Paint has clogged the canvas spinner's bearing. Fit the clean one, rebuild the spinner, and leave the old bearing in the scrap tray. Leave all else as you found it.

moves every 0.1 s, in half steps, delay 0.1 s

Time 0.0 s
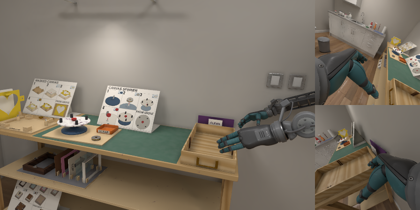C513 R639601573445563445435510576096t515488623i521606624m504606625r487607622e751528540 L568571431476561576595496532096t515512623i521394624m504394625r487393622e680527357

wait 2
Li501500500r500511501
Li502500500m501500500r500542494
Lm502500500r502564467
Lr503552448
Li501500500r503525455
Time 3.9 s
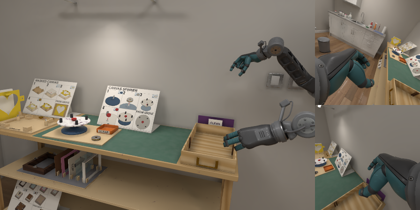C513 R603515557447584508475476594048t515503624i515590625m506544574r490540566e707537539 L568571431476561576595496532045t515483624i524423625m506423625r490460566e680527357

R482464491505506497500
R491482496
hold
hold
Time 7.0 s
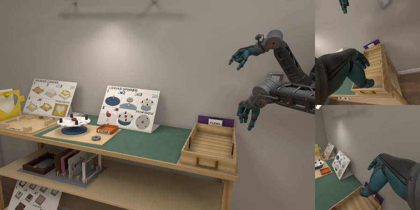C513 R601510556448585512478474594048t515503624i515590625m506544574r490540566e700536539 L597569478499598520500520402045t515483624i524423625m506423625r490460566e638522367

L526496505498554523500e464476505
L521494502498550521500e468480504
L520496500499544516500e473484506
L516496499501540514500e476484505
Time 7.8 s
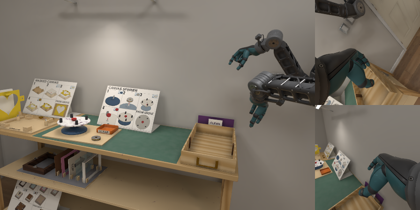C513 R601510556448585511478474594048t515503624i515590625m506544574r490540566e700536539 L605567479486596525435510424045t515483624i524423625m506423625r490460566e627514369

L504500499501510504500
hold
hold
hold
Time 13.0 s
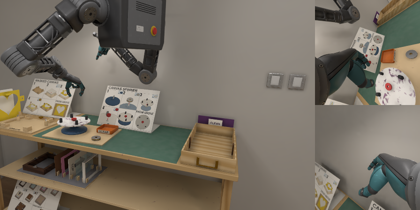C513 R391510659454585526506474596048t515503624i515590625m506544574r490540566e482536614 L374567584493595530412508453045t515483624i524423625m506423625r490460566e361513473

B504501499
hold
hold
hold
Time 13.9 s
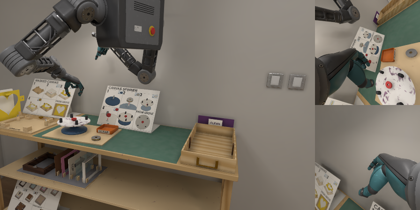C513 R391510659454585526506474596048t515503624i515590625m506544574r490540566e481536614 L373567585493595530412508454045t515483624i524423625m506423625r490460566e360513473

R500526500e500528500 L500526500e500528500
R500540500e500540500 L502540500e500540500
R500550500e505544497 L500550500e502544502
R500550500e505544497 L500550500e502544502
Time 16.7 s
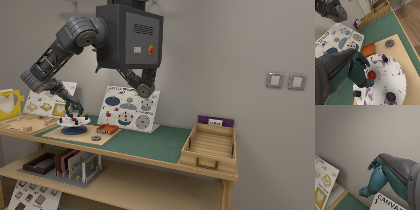C513 R391533659454585526506474596048t515503624i515590625m506544574r490540566e481559614 L369604592500600501401500484042t515482624i524424625m506424625r490460566e359535506

L500524502
L500514498
hold
hold
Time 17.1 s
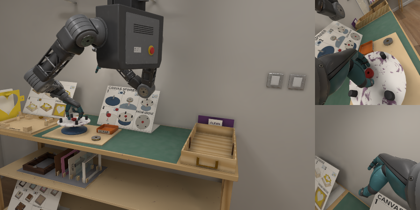C513 R391533659454585526506474596048t515503624i515590625m506544574r490540566e481559614 L369608593500600500401500485042t515482624i524424625m506424625r490460566e361536509

hold
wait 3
L498500500t500489500i500511500m500511500
L498500500500502500500
Lt500495500i500505500m500505500
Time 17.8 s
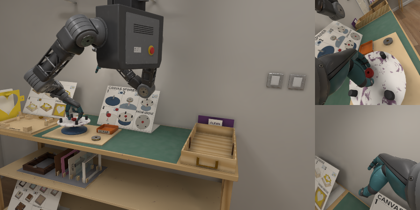C513 R391533659454585526506474596048t515503624i515590625m506544574r490540566e481559614 L368608593500600500401500486028t515475624i524432626m506432625r490460566e361536510

L500500500500500500500t501490498i499504499m500503498r500500499
Lt503474491i498511496m499510495r500500497
Lt505460482i497520493m499518492
Lt505461480i498521492m499519491r500500497
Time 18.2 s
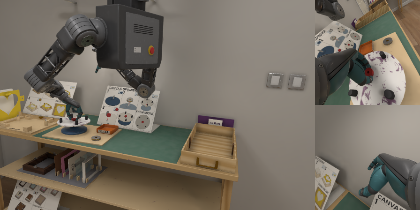C513 R391533659454585526506474596048t515503624i515590625m506544574r490540566e481559614 L368608592500600500401500486023t515471624i523433625m506433624r490460564e361536510

Lt505460481i497523492m500520492r500500497
Lt505463482i497522492m500519492
L502498502500498500500t504466484i497520493m500518493r500500497
L500498500500492500500t504468487i498518494m500515494r500500497
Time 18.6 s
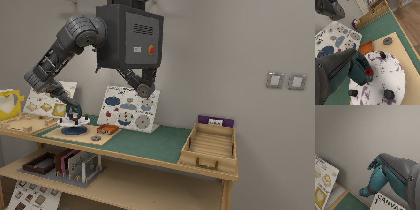C513 R391533659454585526506474596048t515503624i515590625m506544574r490540566e481559614 L368608592500600500401500486022t515471624i523433625m506435624r490460561e361536510

L500498500500478500500t503472489i498516495m500513495
L500500500500460500500t503475491i497514496m500512495r500499498
L500500500500436500500t504478492i497512496m500510496r500499498
L500498502500414500500t506480494i498511497m500509497e502516418
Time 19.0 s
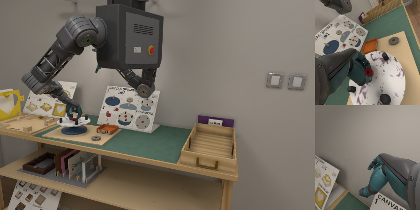C513 R391533659454585526506474596048t515503624i515590625m506544574r490540566e481559614 L368608592500600500406500465022t512471623i524434625m506434625r490459558e361537505

L500498502500404500500t508482495i498509498r500499499
L500498500502400500500t511482495
L498498500502402500500t514483495r500499499e542538426
L498498500502404500500t515484496i498507498m499508497r499499499
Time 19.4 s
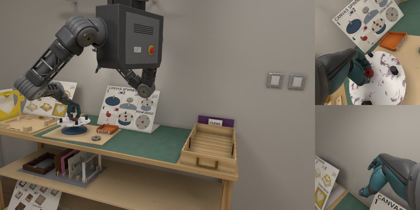C513 R391533659454585526506474596048t515503624i515590625m506544574r490540566e481559614 L368608592500600500459500409021t511471624i524434625m506435625r490458556e365543484

L502500500500404500500t511485496m500506498e569548459
L504500499500404500500t506484495i498509497m500504498
L506500501500400500500i498510497
L505500503500398500500t503482495
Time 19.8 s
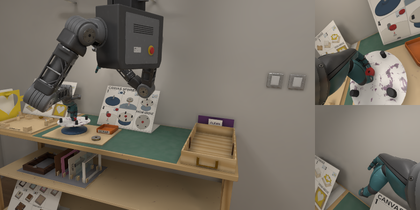C513 R390533659454585526506474596048t515503624i515590625m506544574r490540566e481559614 L368608592501600500529500404022t516472624i524433625m506436624r489457556e382554479

L505500503500398502500t504480494i498512497m500505498
L505500503498398502500t504477492i498513496m500506497e595534554
L503500504498396500500e548516564
L501500504500396500500e538508578
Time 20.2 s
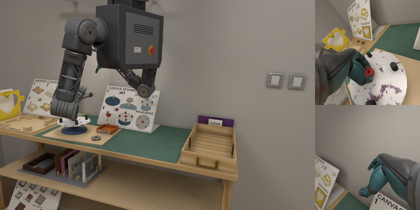C513 R391533659454585526506474596048t515503624i515590625m506544574r490540566e481559614 L368608592501600500586499450021t515472624i523434625m506437624r489457556e400561488

L499500504498398502500m500506498
L501500504498398500500t506476492e543496600
L499500504498402500500i499511497m500505498e499484594
L499500504498410500500e470474586
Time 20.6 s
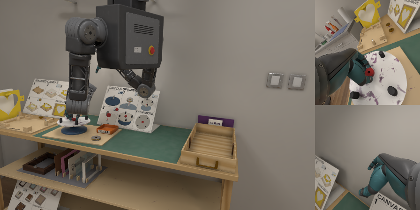C513 R391533659454585526506474596048t515503624i515590625m506544574r490540566e481559614 L369608592501600501599499513021t514472624i523434625m506437624r489457556e408561502

L497500505498438500500t506478493e472478561
L496500503498472500500m500505498
L496500503
Lt508479493i498510497
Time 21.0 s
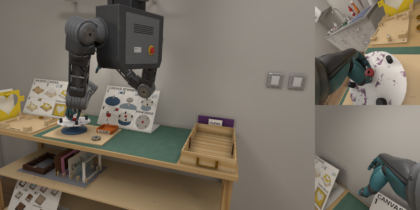C513 R391533659454585526506474596048t515503624i515590625m506544574r490540566e481559614 L369608592500600501588500548021t513472624i524434625m506436624r489457556e404558513

Lt507481494i498509497m500504498
L497500505498502500500t503492498i499504499m500502499
L499500504498504500500t500501500i501500500m500499500e484496503
L499500506498504498500t500503500i501498500m500498500e478496500
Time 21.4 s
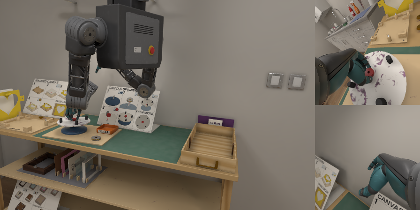C513 R391533659454585526506474596048t515503624i515590625m506544574r490540566e481559614 L369608592499600501588500547023t513472624i523434625m506436624r489457556e404558513

L499500504498506498500t500504500i500496500m500496500e480496500
L500500502498518498500t502509500i500490500m500490500r500501503e481500486
L502500500498536498500i500492500m501489500r501502506
L500500500500558500500t502506500m501492501r501503507
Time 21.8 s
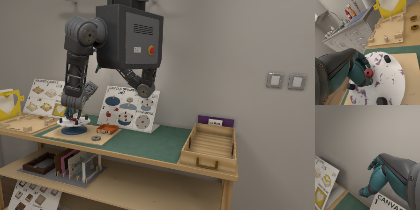C513 R391533659454585526506474596048t515503624i515590625m506544574r490540566e481559614 L368607593500600500593500538036t513479624i524427625m506429624r489458557e399557512

L500500500500580500500t501501500m500498501r501501506
L500502498500596500500r500500505
L500500498500606500500
L500500498500610500500
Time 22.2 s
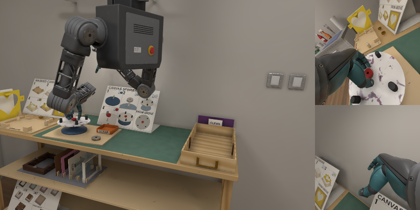C513 R391533659454585526506474596048t515503624i515590625m506544574r490540566e481559614 L369608593500600500595500468043t515482624i524424625m506424625r490460565e387557493

L500500500500612500500
L500500500500612498500e409442443
L500498500500612498500
L498498498500604498500
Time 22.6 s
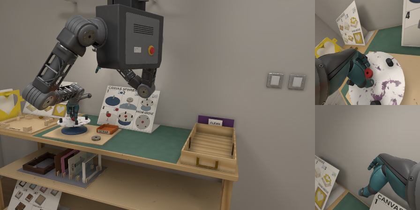C513 R391533659454585526506474596048t515503624i515590625m506544574r490540566e481559614 L369608593500600499549500413043t515482624i524424625m506424625r490459566e373549482

L498500498500592498500
L496500501500584498500
L496500501500578498500
L496500501500574498500
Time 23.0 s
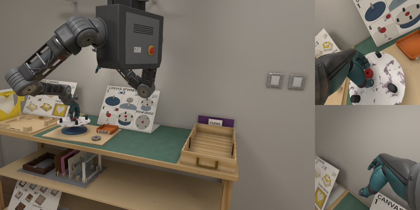C513 R391533659454585526506474596048t515503624i515590625m506544574r490540566e481559614 L369608593499600499484499401043t515482624i524424625m506424625r490459566e357535482

L496500501500574498500
L498500502500578498500
L500498502500582498500
L500498502500588500500
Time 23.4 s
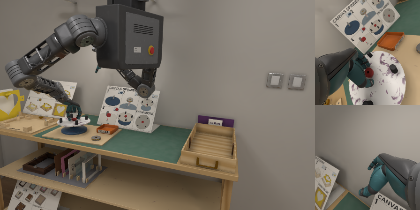C513 R391533659454585526506474596048t515503624i515590625m506544574r490540566e481559614 L368608592500600500428500430043t515482624i524424625m506424625r490459566e352528495

L500500500500598500500
L500500502500608500500
L500500502498612500500e526480617
L500500502498612500500
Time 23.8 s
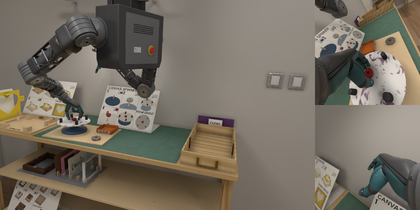C513 R391533659454585526506474596048t515503624i515590625m506544574r490540566e481559614 L368608593500600501401500489043t515482624i524424625m506424625r490459566e354527509

L500500500498612502500
L500500500498612502500
L500500500498612502500e543476581
L498500500498608502500
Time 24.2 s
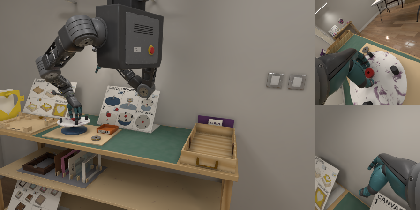C513 R391533659454585526506474596048t515503624i515590625m506544574r490540566e481559614 L369608593501600501425500566043t515482624i524424625m506424625r490459566e362523531

L498500500499600504500e529500533
L500500500498578502500
L500502500498540502500
hold
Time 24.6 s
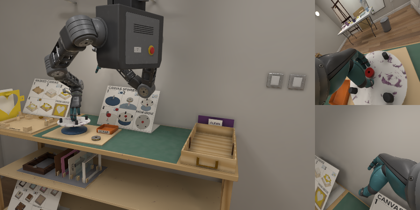C513 R391533659454585526506474596048t515503624i515590625m506544574r490540566e481559614 L369608593501600500480500598043t515482624i524424625m506424625r490459566e368521539

hold
hold
L498498500t500491500i500509500m500509500
L494498501500498500500t501495500i499502500m500502499
L494498501500496500500t502481496i499509498m500509497r500500498
